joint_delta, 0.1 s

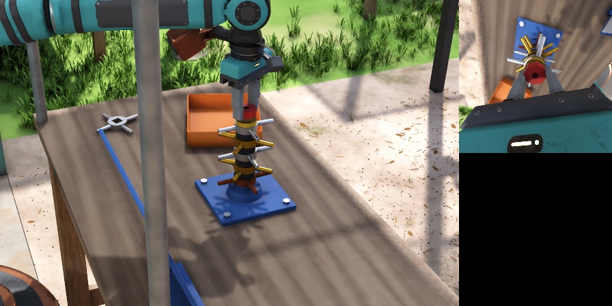R joints 25 9 79 0 93 -142, 682 -283 216, 0 0 -100, -89 -46 0, 38. Camera 103 -1528 951, 34 78 -52, 92 -40 1

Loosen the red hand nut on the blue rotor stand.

R500499502497497334511
